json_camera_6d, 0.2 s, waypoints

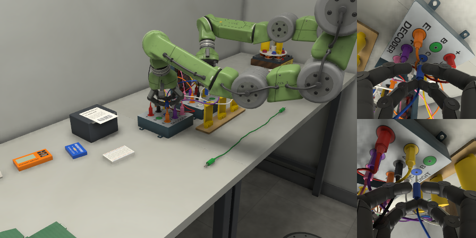R 110 -129 1325, -3 98 -18, 100 2 -4, 11, tips 18 -13 131, 18 14 130, -18 6 144, -18 -5 142. L -37 -60 1186, 11 63 77, -99 4 11, 12, tips 18 14 131, 18 -14 130, -18 -3 145, -18 9 145. Base. Camera 560, 0 -90 -43
{"right": {"position": [0.110, -0.129, 1.325], "rotation": [0.034, 0.178, 0.984, 0.999, 0.021, -0.038], "gripper": 0.011, "thumb": [0.018, -0.013, 0.131], "index": [0.018, 0.014, 0.130], "middle": [-0.018, 0.006, 0.144], "ring": [-0.018, -0.005, 0.142]}, "left": {"position": [-0.037, -0.060, 1.186], "rotation": [-0.035, 0.777, -0.628, -0.993, 0.044, 0.110], "gripper": 0.012, "thumb": [0.018, 0.014, 0.131], "index": [0.018, -0.014, 0.130], "middle": [-0.018, -0.003, 0.145], "ring": [-0.018, 0.009, 0.145]}, "base": [0.000, 0.000, 0.000]}

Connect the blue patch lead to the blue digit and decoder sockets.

{"right": {"position": [0.110, -0.124, 1.327], "rotation": [0.027, 0.178, 0.984, 0.999, 0.016, -0.031], "gripper": 0.012, "thumb": [0.018, -0.014, 0.130], "index": [0.018, 0.014, 0.130], "middle": [-0.018, -0.012, 0.133], "ring": [-0.018, 0.002, 0.138]}, "left": {"position": [-0.037, -0.060, 1.186], "rotation": [-0.035, 0.777, -0.628, -0.993, 0.044, 0.110], "gripper": 0.012, "thumb": [0.018, 0.014, 0.130], "index": [0.018, -0.014, 0.130], "middle": [-0.018, 0.016, 0.135], "ring": [-0.018, -0.008, 0.137]}, "base": [0.000, 0.000, 0.000]}
